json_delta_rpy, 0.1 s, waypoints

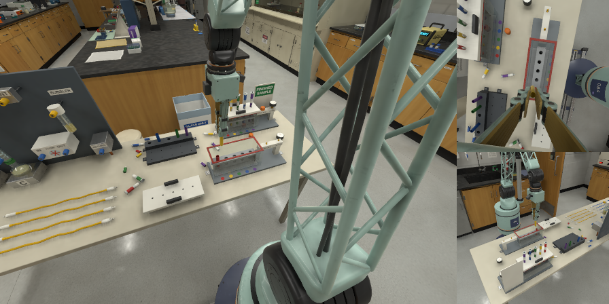R 556 -87 239, 2 2 -100, -99 17 -2, 14. Base. Camera 50 170 682, 61 -35 -71, -50 -87 0

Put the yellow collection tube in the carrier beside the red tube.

{"arm": {"position": {"x": -14.8, "y": -13.7, "z": -63.8}, "rotation": {"roll": -1.1, "pitch": 1.1, "yaw": -0.5}, "grip": 0.03}, "base": {"forward": -0.1, "left": -0.1, "turn_left": 0.0}}
